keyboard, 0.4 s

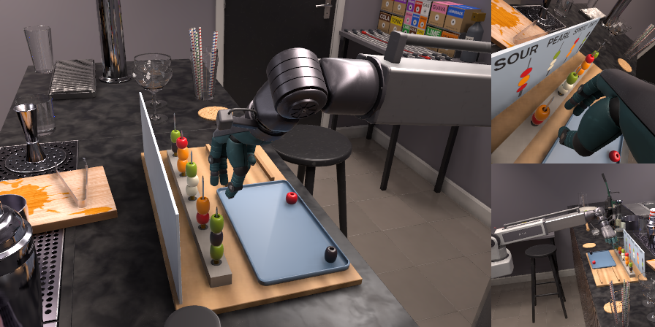R -20 366 617, -13 99 -6, -46 0 89, 26, tips 15 27 122, 24 68 123, 6 68 123, -9 31 78, -18 32 70. Base. Camera 471, 2 47 88, 100 -4 0

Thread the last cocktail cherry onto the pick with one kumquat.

> d72 f11 w51
